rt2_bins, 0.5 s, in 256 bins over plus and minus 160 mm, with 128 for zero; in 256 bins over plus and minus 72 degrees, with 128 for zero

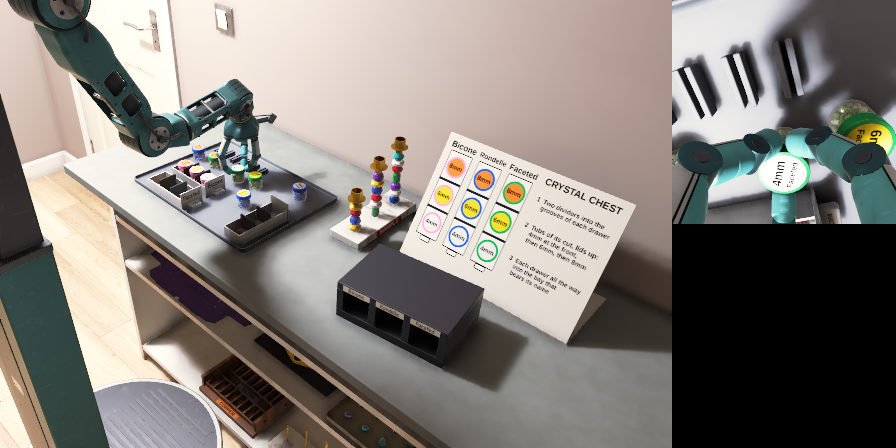R 539 81 896, 0 0 -100, -71 -71 0, 26, tips 0 -11 153, 9 5 153, -37 21 153. Base. Camera -388 -1073 1728, 62 54 -57, 68 -74 3

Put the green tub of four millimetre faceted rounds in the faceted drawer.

0 127 128 147 128 128 128 236 128 128 128 128 128 126 128 128 128 128 128 128
